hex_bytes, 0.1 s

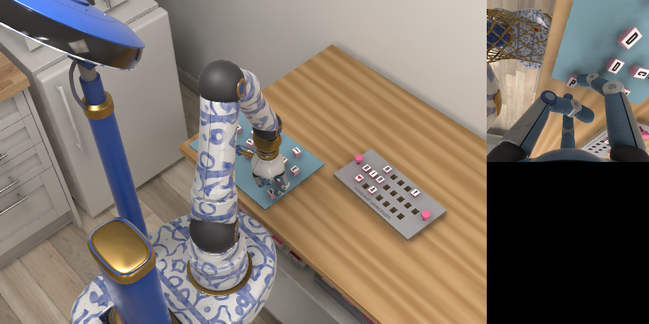R 3 1457 1134, -1 100 -1, 85 1 53, 36, tips 0 29 102, 21 12 147, -21 13 147. Base. Camera 1513, -3 76 65, 100 5 0

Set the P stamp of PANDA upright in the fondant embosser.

7FB80281D800800800BE5800800800800800800800800800800800800
